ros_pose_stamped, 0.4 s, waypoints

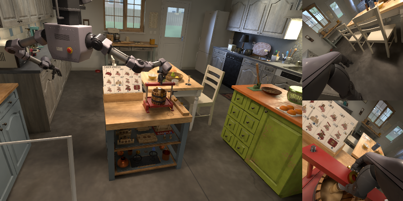R 460 -646 1024, 0 0 -100, 86 51 -1, 33, tips 15 22 124, 23 70 125, 5 70 126, -12 43 55, -28 40 51. L 331 483 951, 0 0 -100, -100 0 0, 96, tips 15 12 123, 26 -105 124, 5 -106 125, -16 -106 122, -40 -102 103. Base. Camera -1244 -961 1653, 88 20 -43, 26 -96 7
right_pose: {position: {x: 0.4596, y: -0.6455, z: 1.0242}, orientation: {x: -0.496, y: -0.868, z: 0.003, w: 0.001}}
right_gripper: {position: 0.0332}
right_thumb: {thumb_x: 0.0148, thumb_y: 0.0220, thumb_z: 0.1242}
right_index: {index_x: 0.0226, index_y: 0.0702, index_z: 0.1252}
right_middle: {middle_x: 0.0050, middle_y: 0.0703, middle_z: 0.1258}
right_ring: {ring_x: -0.0118, ring_y: 0.0432, ring_z: 0.0553}
right_little: {little_x: -0.0277, little_y: 0.0400, little_z: 0.0510}
left_pose: {position: {x: 0.3306, y: 0.4830, z: 0.9507}, orientation: {x: 0.707, y: -0.707, z: 0.000, w: 0.000}}
left_gripper: {position: 0.0960}
left_thumb: {thumb_x: 0.0150, thumb_y: 0.0120, thumb_z: 0.1231}
left_index: {index_x: 0.0259, index_y: -0.1054, index_z: 0.1244}
left_middle: {middle_x: 0.0050, middle_y: -0.1062, middle_z: 0.1253}
left_ring: {ring_x: -0.0161, ring_y: -0.1063, ring_z: 0.1217}
left_little: {little_x: -0.0397, little_y: -0.1020, little_z: 0.1032}
base: {forward: 0.0000, left: 0.0000, turn_left: 0.000}

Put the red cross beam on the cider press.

right_pose: {position: {x: 0.4599, y: -0.6457, z: 1.0234}, orientation: {x: -0.497, y: -0.868, z: 0.006, w: 0.001}}
right_gripper: {position: 0.0373}
right_thumb: {thumb_x: 0.0143, thumb_y: 0.0201, thumb_z: 0.1245}
right_index: {index_x: 0.0227, index_y: 0.0727, index_z: 0.1254}
right_middle: {middle_x: 0.0050, middle_y: 0.0727, middle_z: 0.1261}
right_ring: {ring_x: -0.0115, ring_y: 0.0420, ring_z: 0.0565}
right_little: {little_x: -0.0275, little_y: 0.0400, little_z: 0.0509}
left_pose: {position: {x: 0.3311, y: 0.4825, z: 0.9504}, orientation: {x: 0.707, y: -0.707, z: 0.000, w: 0.000}}
base: {forward: 0.0001, left: -0.0003, turn_left: 0.000}
